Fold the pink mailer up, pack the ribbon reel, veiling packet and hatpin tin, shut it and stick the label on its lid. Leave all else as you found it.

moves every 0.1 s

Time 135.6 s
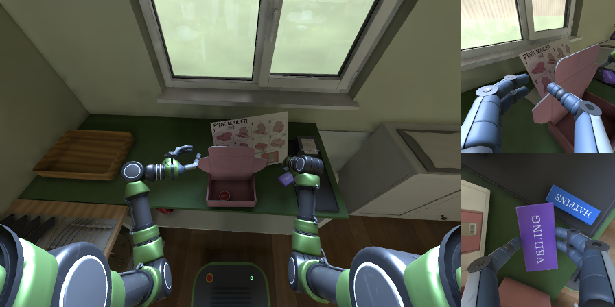C552 R573690366519597512554500416050t500467645i512534647m488534647e558658263 L460647369557520580578516440030t500524645i512477647m488477647e442659258 E500552

R447493477500475500500
R447493478500475500500
R447494479500475500500
R446494480500476500500
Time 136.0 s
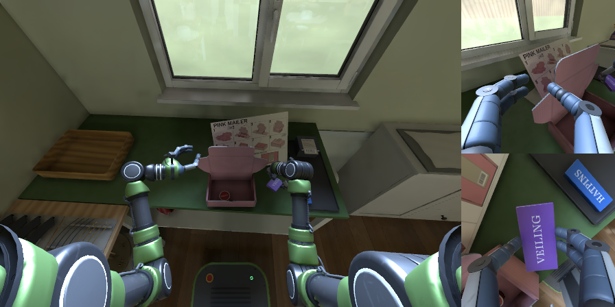C552 R555688359516597516575499434050t500467645i512534647m488534647e556659256 L460647369557520580578516440030t500524645i512477647m488477647e442659258 E500552

R446494483500476500500
R445494486500476501500
R444495489500476501500
R443496492500476501500
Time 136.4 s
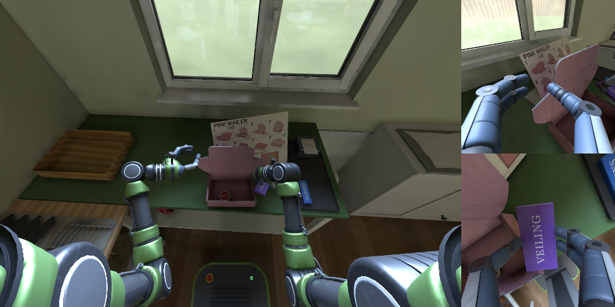C552 R538686355511597520590499456050t500467645i512534647m488534647e555659254 L460647369557520580578516440030t500524645i512477647m488477647e442659258 E500552

R443499495500476500500
R445503498500476501500
R446509500499475501500
R448517503499475501500
